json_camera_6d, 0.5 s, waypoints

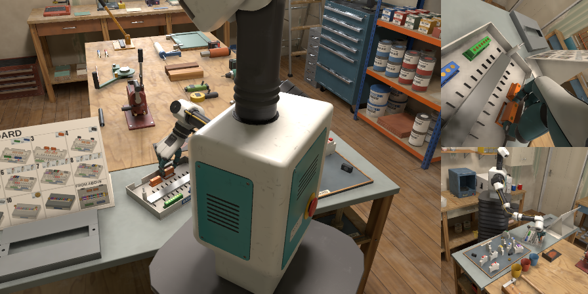R -189 79 1331, -13 75 64, -71 38 -59, 20, tips 15 23 124, 16 72 125, 7 44 63, -10 41 57, -22 41 51. Base. Camera 812, -1 -85 -53
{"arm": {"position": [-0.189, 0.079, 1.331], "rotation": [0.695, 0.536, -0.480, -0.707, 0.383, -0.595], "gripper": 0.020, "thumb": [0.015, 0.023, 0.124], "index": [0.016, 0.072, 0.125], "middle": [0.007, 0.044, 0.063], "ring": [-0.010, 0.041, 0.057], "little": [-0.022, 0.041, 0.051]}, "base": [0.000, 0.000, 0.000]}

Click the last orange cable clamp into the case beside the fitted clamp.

{"arm": {"position": [-0.186, 0.100, 1.344], "rotation": [0.695, 0.536, -0.479, -0.706, 0.383, -0.596], "gripper": 0.005, "thumb": [0.017, 0.046, 0.118], "index": [0.018, 0.049, 0.118], "middle": [0.007, 0.045, 0.062], "ring": [-0.011, 0.042, 0.057], "little": [-0.022, 0.042, 0.050]}, "base": [0.000, 0.000, 0.000]}
